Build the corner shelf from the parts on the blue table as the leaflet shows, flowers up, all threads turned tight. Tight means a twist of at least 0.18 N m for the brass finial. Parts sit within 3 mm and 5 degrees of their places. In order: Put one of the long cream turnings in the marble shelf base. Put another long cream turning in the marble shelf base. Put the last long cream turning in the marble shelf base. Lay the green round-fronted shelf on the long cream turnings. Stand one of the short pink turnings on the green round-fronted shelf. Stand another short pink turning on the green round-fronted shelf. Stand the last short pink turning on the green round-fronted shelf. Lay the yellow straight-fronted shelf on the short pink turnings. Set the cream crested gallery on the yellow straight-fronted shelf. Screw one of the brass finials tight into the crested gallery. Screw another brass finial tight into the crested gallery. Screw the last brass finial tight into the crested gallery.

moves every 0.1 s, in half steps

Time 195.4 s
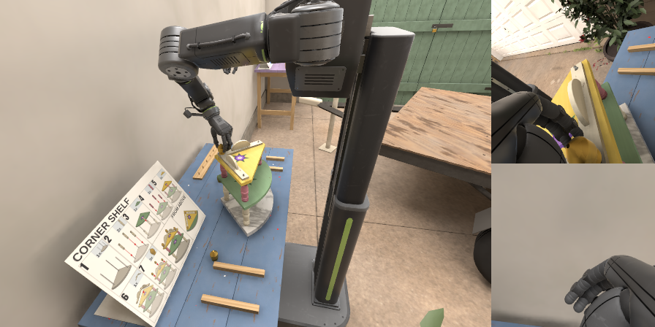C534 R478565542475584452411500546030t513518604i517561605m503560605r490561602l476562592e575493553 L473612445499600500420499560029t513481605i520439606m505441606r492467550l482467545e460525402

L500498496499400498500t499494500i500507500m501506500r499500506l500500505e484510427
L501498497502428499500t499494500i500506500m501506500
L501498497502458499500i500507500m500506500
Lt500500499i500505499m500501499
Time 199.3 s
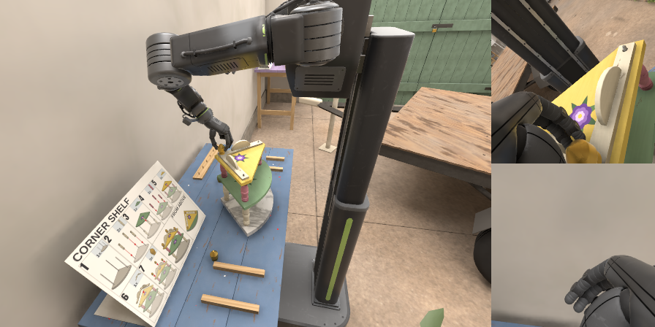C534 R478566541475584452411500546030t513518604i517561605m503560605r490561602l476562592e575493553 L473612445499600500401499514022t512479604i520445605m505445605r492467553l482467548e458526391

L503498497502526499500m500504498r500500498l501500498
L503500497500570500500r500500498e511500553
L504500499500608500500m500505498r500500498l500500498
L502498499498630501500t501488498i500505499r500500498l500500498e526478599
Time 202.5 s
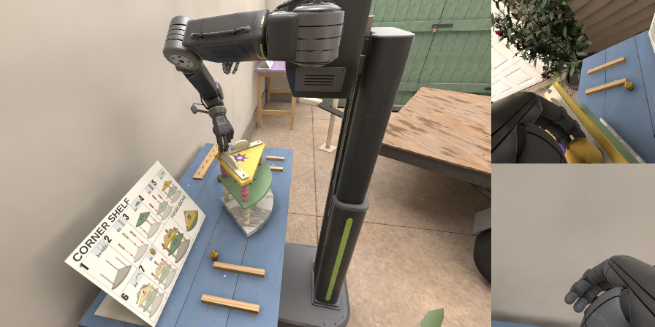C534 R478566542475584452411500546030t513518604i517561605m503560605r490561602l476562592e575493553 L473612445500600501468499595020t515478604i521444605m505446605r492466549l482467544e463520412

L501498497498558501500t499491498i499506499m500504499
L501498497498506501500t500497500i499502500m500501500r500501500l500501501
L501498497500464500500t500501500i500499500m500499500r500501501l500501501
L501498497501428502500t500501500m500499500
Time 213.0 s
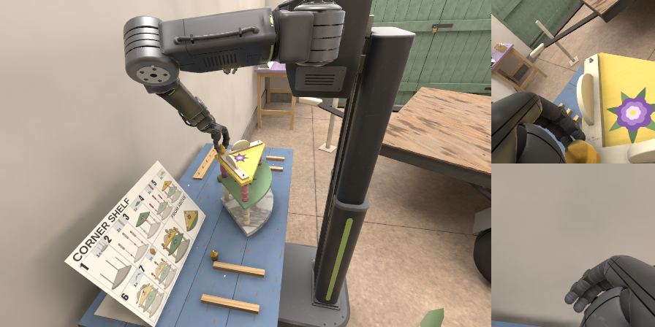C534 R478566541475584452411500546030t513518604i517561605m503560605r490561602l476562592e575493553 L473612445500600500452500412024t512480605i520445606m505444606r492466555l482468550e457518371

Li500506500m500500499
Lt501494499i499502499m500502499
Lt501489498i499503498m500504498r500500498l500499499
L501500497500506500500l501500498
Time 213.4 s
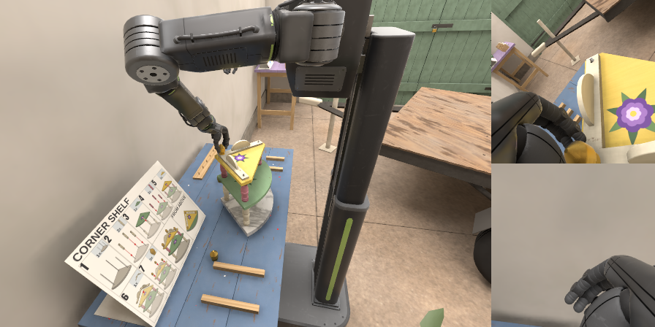C534 R478565541475584452411500546030t513518604i517561605m503560605r490561602l476562592e575492553 L473612445500600500452500412022t512479604i520446605m505444605r492466554l482467549e457518371

L501500497500544500500i499504498m500505498r500500497
L501500497499590503500m500505499l501500498e507568502
L501498497500622500500t500490498i499505499r500500498l500500498
L501498497500636500500t500490498i499506499r500500498e502546576
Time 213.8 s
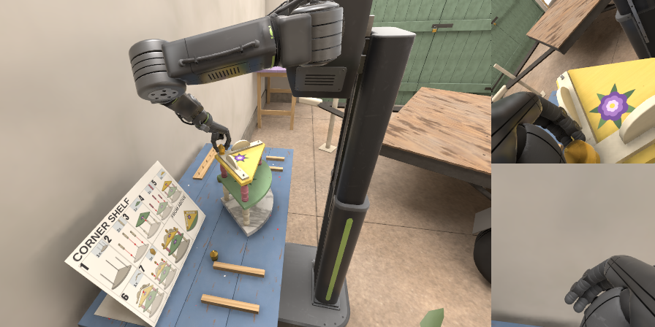C534 R478565541475584452411500546030t513518604i517561605m503560605r490561602l476562592e575492553 L473612444499600500415499447021t513479604i520446605m505445605r492466552l483467546e457527371

L502498499499640498500t500489498m500506498r500500498l500500498
L502498499499642498500t499488497i499507498r500500498e506512615
L502498499499642498500r500500498l500499498e511498622
L502498499498642501500r500499498e516474630
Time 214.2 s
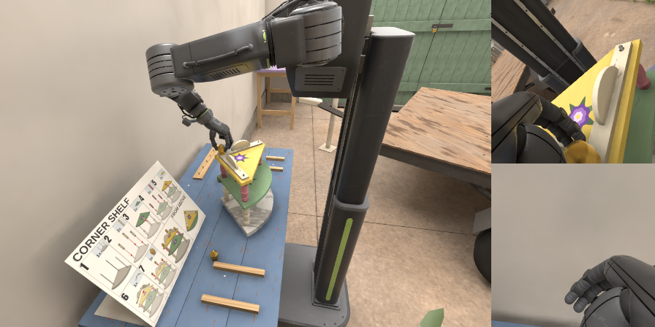C534 R478565541476584452411500546030t513518604i517561605m503560605r490561602l476562592e575492553 L473612444500600501404500526021t513479605i520446605m506445605r492466549l482467544e458530388

L503498501498642501500e523458632
L504498500499642503500e529444626
L504498500499642503500e535440611
L504498499497636503500t497488497r499499499l500499499e535452594
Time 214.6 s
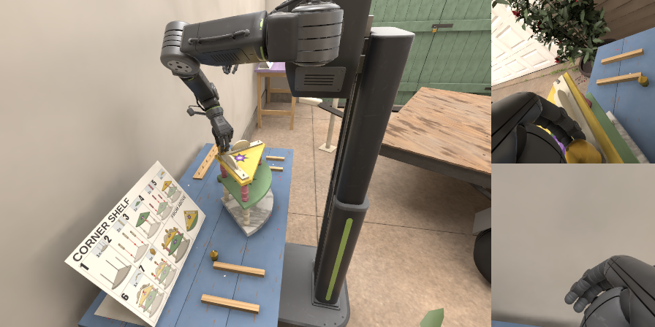C534 R478565541476585452411500546030t513518604i517561605m503560605r490561602l476562592e575492553 L473612444500600501454499589021t514479604i520445606m506445605r492466548l482466544e462522408

L502498499496602501500
L502498499498558501500t497491498i499506499m499505499
L504498499500506500500t499497500i500502500m500502500r501500500l500501500
L504498499500462500500t500501500i500500499m500500499r501501501l500501501e496506489
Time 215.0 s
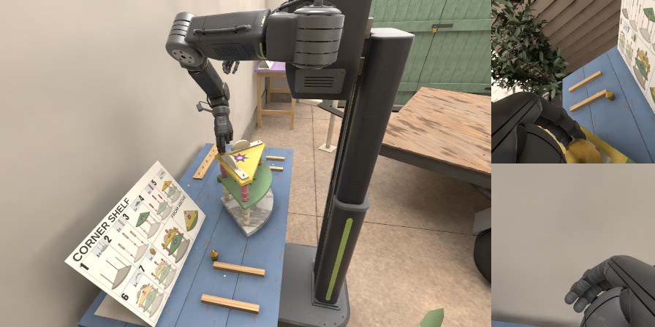C534 R478565541475584452411500546030t513518604i517561605m503560605r490561602l476562592e576493552 L473612444500600500485500599022t514479605i520445606m505444606r492465548l482466543e465518415

L504498499501422502500t500502500i500499500m500499500
L504500499501396502500t500502500i499498500m500498500e478534440
L504500499500380500500t500503500i499498500m500497500e473550421
L500500496500374500500t500503500i499497500m500496500
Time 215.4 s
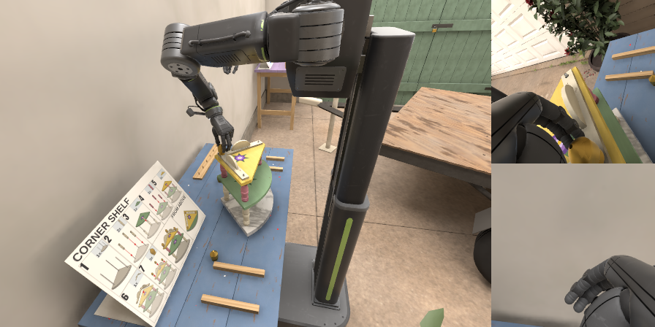C534 R478565542475584452411500546030t513518604i517561605m503560605r490561602l476562592e575492553 L474612445499600500430499571027t514482605i520442606m506442606r492466549l482466544e462523407

L498500494502372499500e475526405
L499500496502372499500t500501500i500497500m500498500r500500502l500500501
L501498497502372499500t499500500r499500503l501501503e484516393
L501498497502372499500
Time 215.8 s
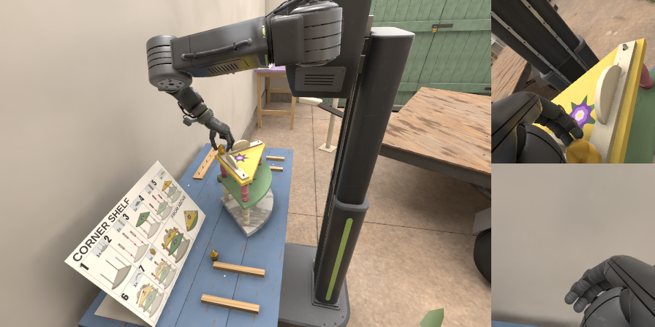C534 R478565541475584452411500546030t513518604i517561605m503560605r490561602l476562592e575492553 L473612445499600500400499504032t513483605i520439606m506439606r492466551l482467546e458527390

L501498497502370499500
L501498497502370499500r500500502l500500501e497484401
L501498497504372499500l500500501
L501496497504378499500t500496500i500505500m500503500r500500504l500500503
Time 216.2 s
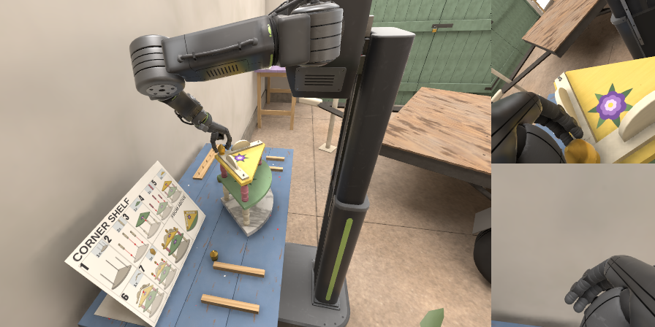C534 R478565541475584452411500546030t513518604i517561605m503560605r490561602l476562592e575493553 L473612445499600499424498434032t513483605i520438606m506439606r492466553l482467548e457525374

L503496497504406499500t500494500i500507500m500506500
L504496499504440499500i500507500
L504498499504470499500t500495500i500507500m500506500
Lt500498499i500503499m500501499
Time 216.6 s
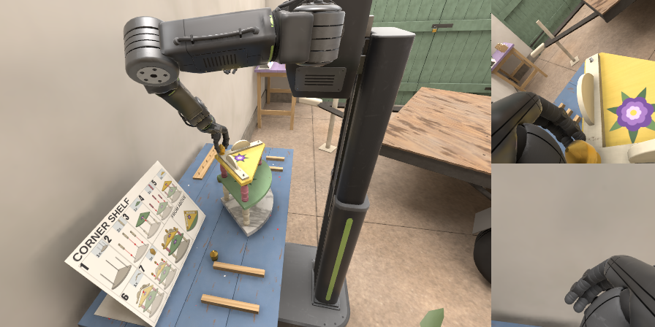C534 R478565541475584452411500546030t513518604i517561605m503560605r490561602l476562592e575493553 L473612445500600500451500413023t512480605i520445606m506444606r492466556l482467550e457519371

Lt502492498i500504498m500502498r500500499
Lt503487497i499505498m499504498r500500497l500500498
L503498497t503485496i499506498m499505498l501500498
hold
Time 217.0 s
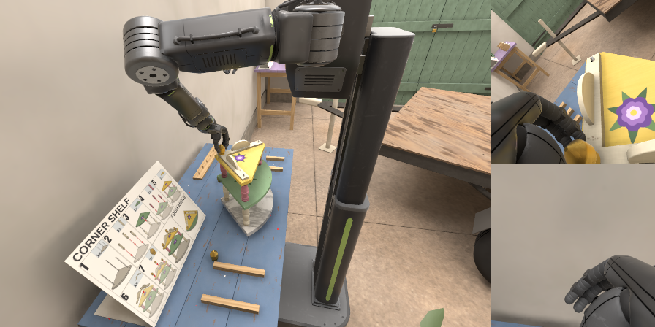C534 R478565541475584452411500546030t513518604i517561605m503560605r490561602l476562592e575493553 L473612445500600500453500412021t512479604i520445605m505445605r492466553l482467548e457518371

L504498499499524503500i499507498r500500498l501499498
L504498499499570503500t503487497m500505498r500500498
L503498497498610501500r500500498l500500498e507574519
L503498497499632498500
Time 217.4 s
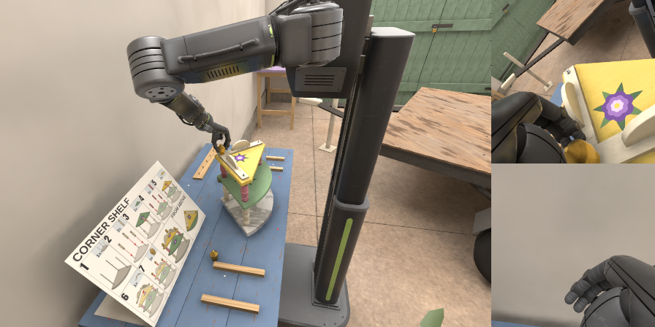C534 R478565541475584452411500546030t513518604i517561605m503560605r490561602l476562592e575493553 L473612444498600499421498439021t514478604i520445605m505445605r492466551l483467546e457526370

L504498499501638497500t500487497r500500498l500500498e503536588
L504498499501640497500
L504498499499642498500e509508618
L504496499498642501500t499487497r500499498l500499499e513486627
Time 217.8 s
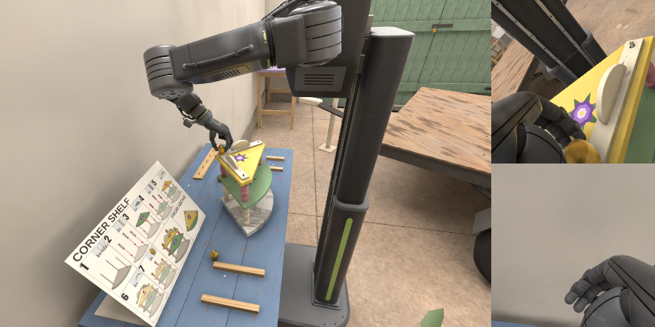C534 R478565541475584452411500546030t513518604i517561605m503560605r490561602l476562592e575492553 L473612444500600501401500516021t514479605i520446605m505446604r492466549l482467545e458531386

L504496499498642501500e519464625
L504496499498642501500e526448627
L504496499498642501500e533438618
L504498499497642503500t498487496m501503499r500499499l500499499e536442604
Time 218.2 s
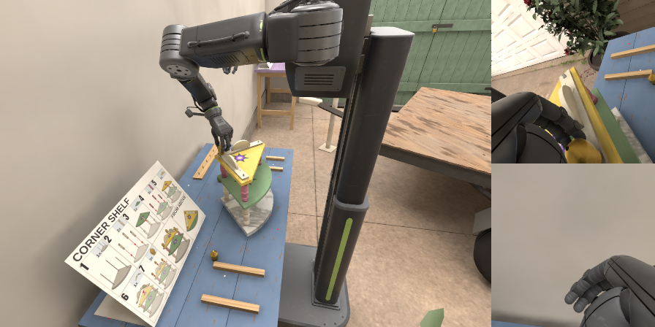C534 R478565541476584452411500546030t513518604i517561605m503560605r490561602l476562592e575492553 L473612445500600501446499584021t515478605i521445605m505446605r492465548l482466544e462524406

L504496499497620503500
L504496499498580501500
L504496499498530501500t498494499i499504499m500502500
L503498497500484500500t500501501i500501500m499501500r500501500l500501501e500502500
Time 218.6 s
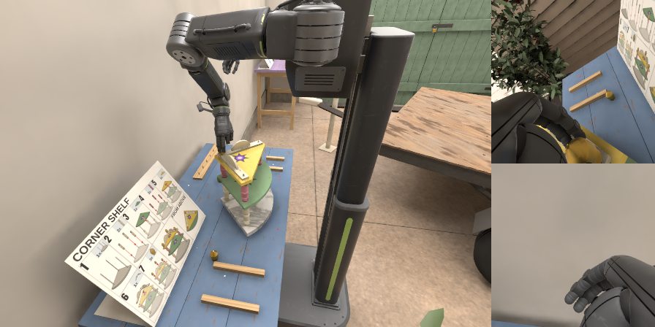C534 R478565542475584452411500546030t513518604i517561605m503560605r490561602l476562592e575492553 L473612445500600500485500599021t515478604i521444606m506444605r492464547l482465543e465519415

L503498497501442502500t500502501i499500500m499500500
L501498497501408502500t500502500i500499500m500499499
L501500497501386502500t500502499i500498499m500498499e474544429
L499500498502376499500t501502499i500497499m500497499
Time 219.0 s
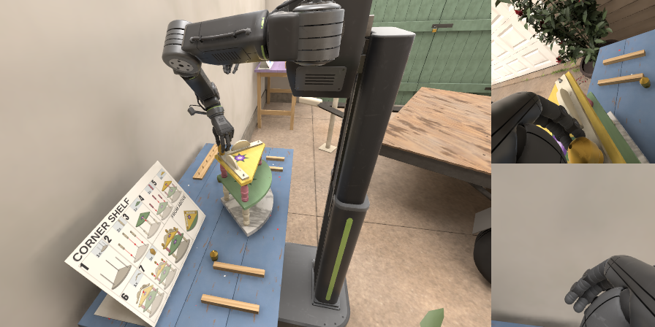C534 R478565542475584452411500546030t513518604i517561605m503560605r490561602l476562592e575492553 L473612445499600500437499578026t514481605i521442605m505443604r492465548l482466544e463522409

L499500496502372499500t500503500i500496500m500497500
L500500494502372499500m500497500r500500502l500500501
L500498496502372499500t499501500i499498500m500498501r500501505l500500503
L501498497502370499500t498500500i499500500l500501503
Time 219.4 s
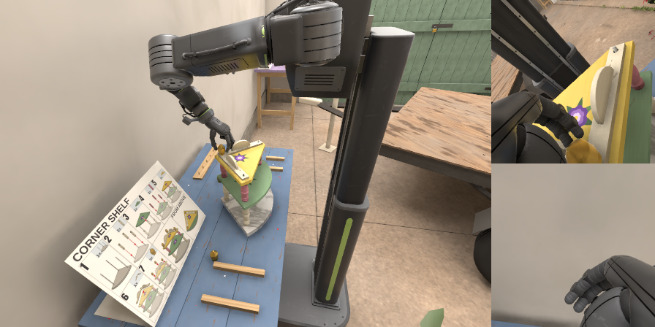C534 R478565541475584452411500546030t513518604i517561605m503560605r490561602l476562592e575492553 L473612445499600500401499514032t514483605i520438605m505440605r492466551l481466546e458527392

L501498497502370499500m500499501l500500502
L501498497502370499500r500500503l501501503
L501498497504372499500r500500503l501501503e498480409
L501498497504372499500
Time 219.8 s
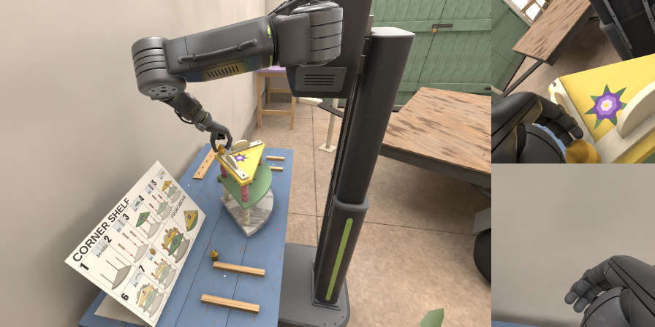C534 R478565541475584452411500546030t513518604i517561605m503560605r490561602l476562592e575492553 L473612445498600499419498442032t513483605i520439606m505439606r492466555l482467549e457526375

L503498497504390499500t500494500i500506500m500506500
L503496497504422499500e499460479
L504496499504456499500i500506500m500506500
Lt500500499i500506500
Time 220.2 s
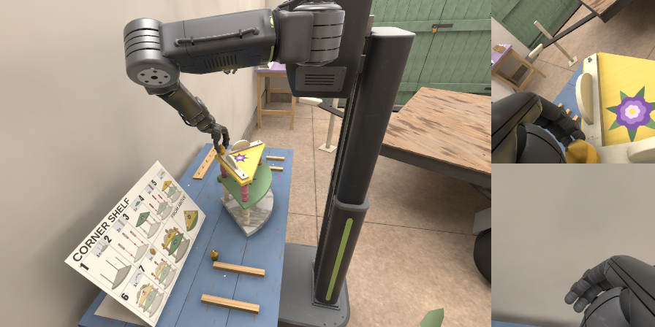C534 R478565541475584452411500546030t513518604i517561605m503560605r490561602l476562592e575493553 L473612445499600500451499413023t512480605i520444606m505444606r492466555l482467550e457519370

Li500506499m500501499
Lt501496499i500502499m500502499
Lt501491499i499502499m500504499
Lt501486497i499504498m500506498r500500497l500500498
L503498497500508500500i499505498l501500498
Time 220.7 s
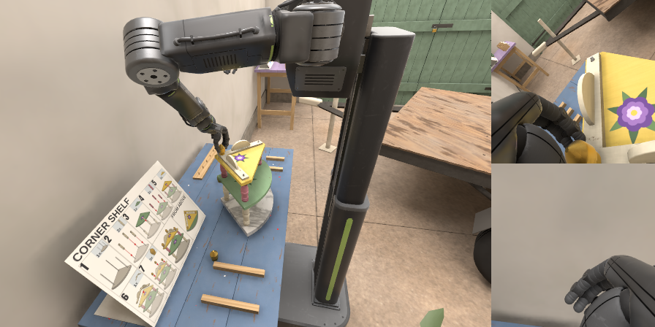C534 R478565541475584452411500546030t513518604i517561605m503560605r490561602l476562592e575492553 L473612445500600500452500412021t512479604i520446605m505445606r492466554l482467549e457519370

L503500497498546501500i499506499e505548492
L503500497498590501500i499506499r500500498l501500498e507564506
L503498497500622500500m500506498r500500498
L503498497501636497500t501487497i499507498r500500498l500500498e502546576
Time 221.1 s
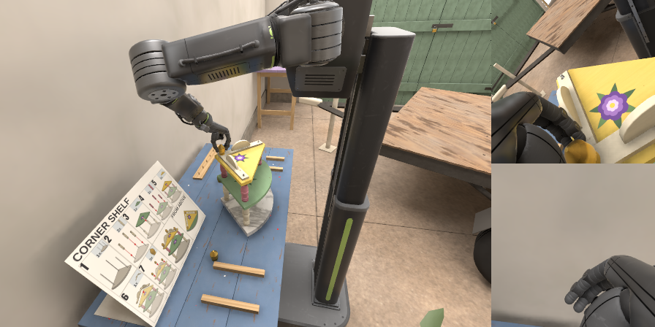C534 R478565541475584452411500546030t513518604i517561605m503560605r490561602l476562592e575492553 L473612444499600499415498447021t512479604i520446606m505445605r492466551l483467546e457527371

L504498499501640497500r500500498l500500498
L502498499499642498500r500500498e507512617
L504498499500642500500r500500498l500499498e511498622
L504498499498642501500e516474630
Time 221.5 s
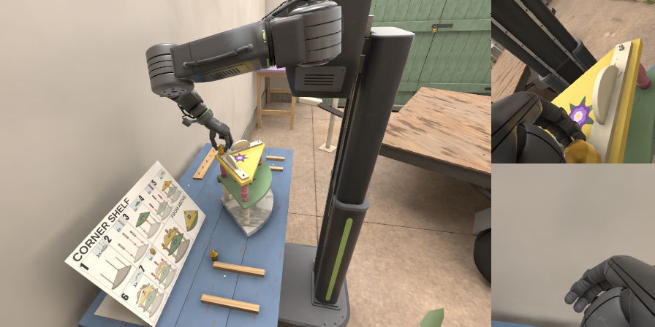C534 R478565541476584452411500546030t513518604i517561605m503560605r490561602l476562592e575492553 L473612444500600501404500526021t513479604i520446605m505446605r492466549l482467544e458530388

L502498499499642503500e522458628
L502498499499642503500t499487497r499499499l500499499e529444626
L502498499499642503500e535440611
L502498499496636501500
